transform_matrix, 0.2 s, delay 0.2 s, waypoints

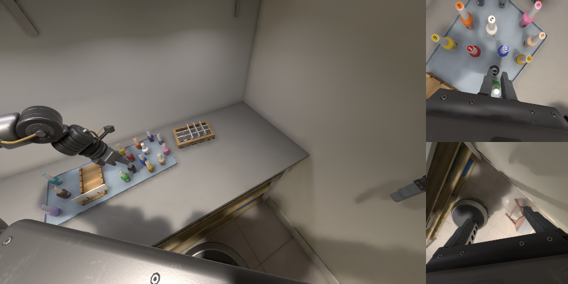R 364 -518 229, 0 0 -100, 0 -100 0, 110. L 411 457 105, 32 -12 -94, -36 -93 0, 18. Base. Head 10 48. Camera 128 14 618, 66 12 -74, 17 -98 0
right matrix: 1.000 -0.001 0.000 0.364 -0.001 -1.000 0.000 -0.518 0.000 0.000 -1.000 0.229; gripper: 0.110
left matrix: 0.877 -0.358 0.319 0.411 -0.336 -0.934 -0.125 0.457 0.343 0.002 -0.939 0.105; gripper: 0.018
base: 0.000 0.000 0.000
head: 0.175 0.833

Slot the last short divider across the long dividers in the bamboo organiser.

right matrix: 1.000 -0.001 0.000 0.364 -0.001 -1.000 -0.001 -0.519 0.000 0.001 -1.000 0.229
left matrix: 0.815 -0.498 0.297 0.365 -0.467 -0.867 -0.172 0.491 0.343 0.001 -0.939 0.105
base: 0.001 0.000 -0.001
head: 0.174 0.833
